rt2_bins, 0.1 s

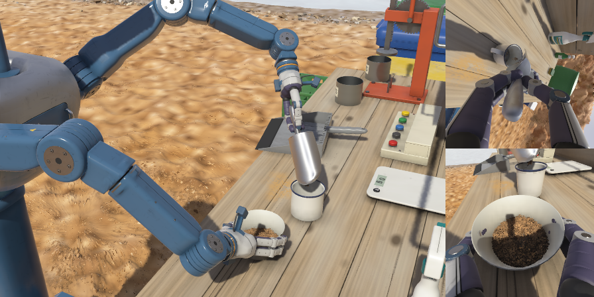R 678 114 36, 12 90 -42, 99 -13 0, 108, tips 0 -66 146, 12 61 147, -12 58 147. L 673 375 206, 41 -59 -69, 34 -61 72, 1, tips 0 10 144, 12 -4 145, -12 -11 146. Camera 1032 -728 768, -41 78 -48, 89 45 -3

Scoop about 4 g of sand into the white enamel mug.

0 128 128 128 128 128 128 68 128 128 128 128 128 128 128 128 128 128 127 127 125 133 133 255 128 128 128 128 128 128 128 128 128
